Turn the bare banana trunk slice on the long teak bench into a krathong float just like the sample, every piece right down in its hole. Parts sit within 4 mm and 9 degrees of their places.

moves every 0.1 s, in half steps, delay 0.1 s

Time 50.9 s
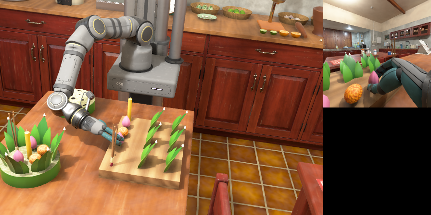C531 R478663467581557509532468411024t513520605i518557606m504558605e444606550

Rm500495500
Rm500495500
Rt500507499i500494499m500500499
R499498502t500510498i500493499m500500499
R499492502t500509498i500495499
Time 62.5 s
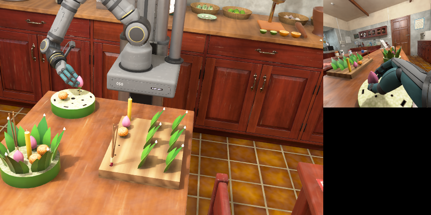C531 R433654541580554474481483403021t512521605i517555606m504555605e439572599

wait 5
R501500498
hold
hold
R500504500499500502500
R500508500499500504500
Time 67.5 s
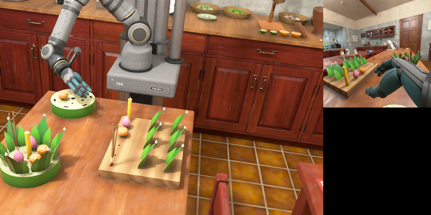C531 R450650510580557480494475403042t513512604i518567605m503566605e440573586

R586510394489492503500
R587512399489492503500
R581518406489492503500
R574522416486492505500
R559526435486492505500
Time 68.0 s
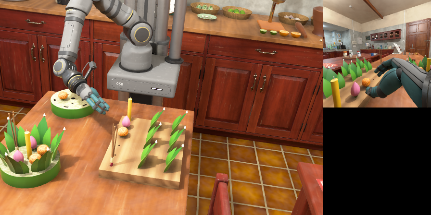C531 R466652490580557481500468405042t513512604i518567605m503566605e438579576

R545524456489494503500
R525518476
hold
hold
hold
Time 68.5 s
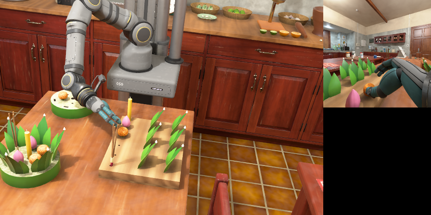C531 R475656481580557481505462408042t513512604i518567605m503566605e437586568

hold
hold
R500500500
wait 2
R506512500
R513526497498498499500
R518534496
R516534496
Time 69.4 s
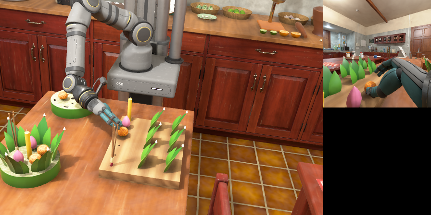C531 R477659480580557481505462408042t513512604i518567605m503566605e437588567

R513528497
R511520497
hold
R502504499
hold
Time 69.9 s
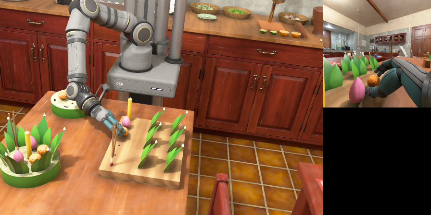C531 R479664480580557481506461408042t513512604i518567605m503566605e435592565

Rt500504500i500498500m500497500
Rt500506500i500495500m500495500
Rm500495500
Rt500504500i500496500m500495500
Rt500503500i500496500m500495500
Rt500503500i500496500m500495500
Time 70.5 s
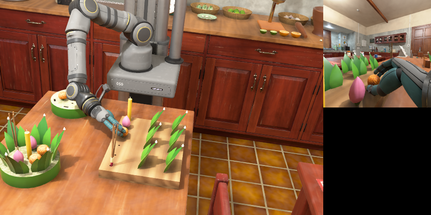C531 R479664480580557481506461408030t513518604i518561605m504560605e435592565

Rt500499500i500496500m500499500
Ri500496500m500501500
Ri500496500
Rt500502500i500501500m500498500
Rt500505499i500499499m500497499
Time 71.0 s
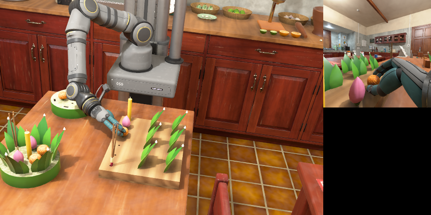C531 R479664480580557481506461408029t513517604i518557605m503560606e435592565

hold
R500498500i500498500
R500492500t500503500i500498500
R500484500
R500474500
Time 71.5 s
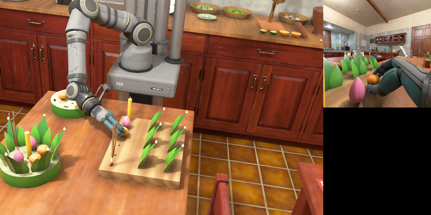C531 R479664480580557481506461408027t513518604i518557605m503558605e435592565

R500468500
R500464500
R500464500
R500472500t500505500i500497500m500498500
hold
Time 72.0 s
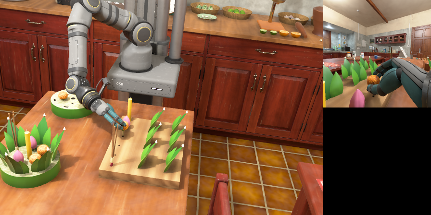C531 R479657480580557481506461408027t513518604i518557605m503558605e437587567

Rt500505499
Rm500497499
Rt500505499i500497499
R498498501500502500500
R489486511500510500500t500506499
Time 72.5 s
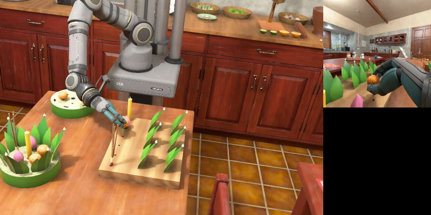C531 R479655480580557481506461408026t513518605i518556605m503558605e437586568

R476474527499520502500
R456466550499526502500
R438466570499530502500i499497499
R424470583500528500500
R419476588500526500500
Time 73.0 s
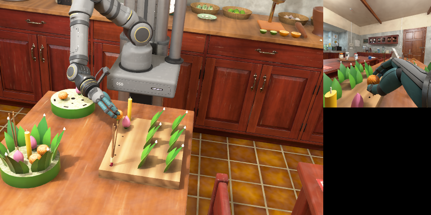C531 R473651487576558470493461408026t513518605i518556605m503557605e438579577

R416480590501522498500
R416482592500522500500
R416486592500520500500
R416488592500520500500
R414492591501520498500e519480553
